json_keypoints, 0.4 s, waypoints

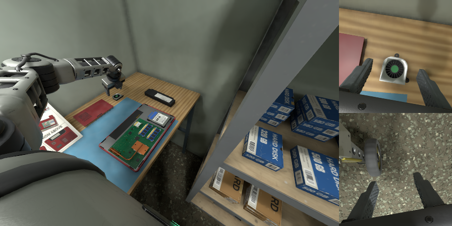R -37 -281 498, 15 -5 -99, 15 -99 8, 60. L 482 611 907, 7 45 -89, 99 -16 0, 75. Base. Head 28 47. Camera 110 37 1348, 60 32 -73, 47 -88 0
{"right": {"points": [-54.2, -274.7, 616.6, -42.6, -242.0, 495.1, -30.4, -320.4, 501.2]}, "left": {"points": [473.4, 557.3, 1014.0, 528.8, 603.2, 906.9, 435.4, 618.3, 906.9]}, "base": [0.0, 0.0, 0.000], "head": [0.488, 0.820]}

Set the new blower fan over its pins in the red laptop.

{"right": {"points": [-54.1, -274.5, 616.7, -42.6, -241.8, 495.1, -30.3, -320.3, 501.2]}, "left": {"points": [477.4, 558.5, 984.4, 526.0, 606.4, 877.4, 444.3, 618.1, 877.4]}}
